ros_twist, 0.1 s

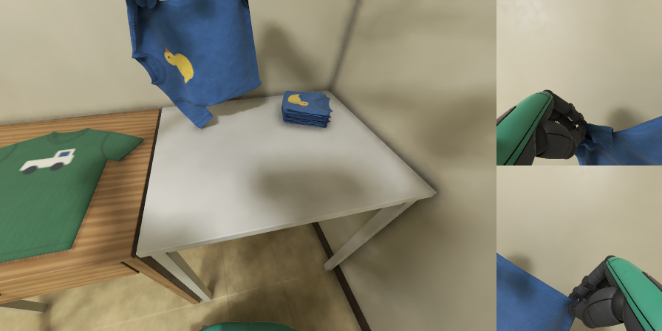R 728 13 371, 51 27 -82, 78 25 57, 0, tips 15 37 125, 22 50 125, 5 47 125, -12 47 122, -27 49 110. L 714 236 364, 58 4 -81, -77 -29 -57, 0, tips 18 -54 119, 22 -64 127, 4 -53 124, -12 -50 122, -28 -52 109. Base. Head 0 34. Camera 186 0 406, 68 0 -74, 0 -100 0

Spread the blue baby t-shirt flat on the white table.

right_twist: {linear: {x: -0.083, y: -0.014, z: -0.060}, angular: {x: 0.00, y: 0.00, z: 0.00}}
right_gripper: {position: 0.000}
right_thumb: {thumb_x: 0.000, thumb_y: 0.000, thumb_z: 0.000}
right_index: {index_x: 0.000, index_y: 0.000, index_z: 0.000}
right_middle: {middle_x: 0.000, middle_y: 0.000, middle_z: 0.000}
right_ring: {ring_x: 0.000, ring_y: 0.000, ring_z: 0.000}
right_little: {little_x: 0.000, little_y: 0.000, little_z: 0.000}
left_twist: {linear: {x: -0.088, y: -0.010, z: -0.052}, angular: {x: 0.00, y: 0.00, z: 0.00}}
left_gripper: {position: 0.000}
left_thumb: {thumb_x: 0.000, thumb_y: 0.000, thumb_z: 0.000}
left_index: {index_x: 0.000, index_y: 0.000, index_z: 0.000}
left_middle: {middle_x: 0.000, middle_y: 0.000, middle_z: 0.000}
left_ring: {ring_x: 0.000, ring_y: 0.000, ring_z: 0.000}
left_little: {little_x: 0.000, little_y: 0.000, little_z: 0.000}
cmd_vel: {linear: {x: 0.000, y: 0.000}, angular: {z: 0.00}}
head: {pan: 0.00, tilt: 0.00}
